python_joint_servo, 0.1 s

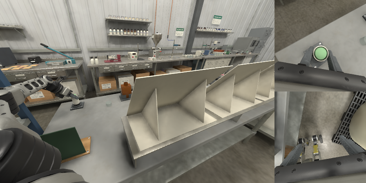R joints 135 53 -107 98 -61 105 -135, 400 -266 305, 0 0 -100, 0 -100 0, 110. L joints 105 99 -111 44 121 -58 -50, 294 793 85, 57 14 -81, 24 -97 0, 41. Torso joints 344. Base. Camera 112 55 446, 70 54 -47, 61 -79 0
right.servo_j([2.349, 0.924, -1.874, 1.712, -1.068, 1.832, -2.360])
right.gripper.move(0.110)
left.servo_j([1.825, 1.723, -1.941, 0.763, 2.106, -1.014, -0.879])
left.gripper.move(0.041)
torso.move(0.344)
base.move(0.000, 0.000, 0.000)

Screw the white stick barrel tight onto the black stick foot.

right.servo_j([2.348, 0.923, -1.874, 1.711, -1.068, 1.832, -2.360])
left.servo_j([1.842, 1.644, -2.047, 0.599, 2.284, -1.099, -1.107])
left.gripper.move(0.031)
